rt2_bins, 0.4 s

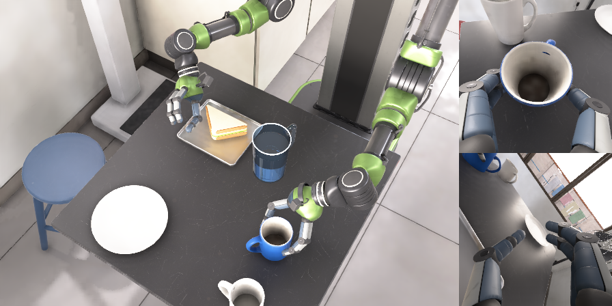R 654 -236 114, 90 43 -10, 32 -48 81, 33, tips 0 -25 145, 12 24 146, -12 24 146. L 784 137 57, 73 -25 -64, -33 -94 -1, 70, tips 0 44 145, 12 -44 147, -12 -43 147. Camera 1285 346 1212, -46 -32 -83, -54 84 -2

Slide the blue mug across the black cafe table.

0 128 128 126 121 118 137 188 128 128 128 128 128 128 128 128 128 118 122 127 129 127 77 143 128 128 128 128 128 128 128 128 128
